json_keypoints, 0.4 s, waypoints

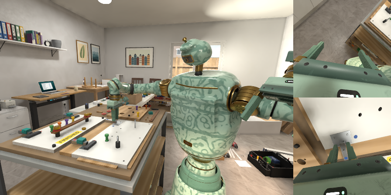R 445 -342 68, 1 0 -100, 80 60 1, 27. L 369 372 254, 54 -22 -81, -38 -92 -1, 110. Base. Camera 798 458 376, -58 -79 -20, -81 59 2
{"right": {"points": [444.4, -342.2, 187.7, 426.8, -356.3, 67.5, 464.2, -327.9, 67.9]}, "left": {"points": [304.2, 397.9, 351.1, 344.7, 311.7, 253.3, 394.2, 431.9, 254.3]}, "base": [0.0, 0.0, 0.000]}

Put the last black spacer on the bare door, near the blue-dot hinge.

{"right": {"points": [432.6, -399.6, 215.4, 418.3, -420.4, 95.8, 458.3, -395.6, 95.9]}, "left": {"points": [304.1, 398.0, 351.1, 344.6, 311.8, 253.3, 394.1, 432.0, 254.3]}, "base": [0.0, 0.1, 0.000]}
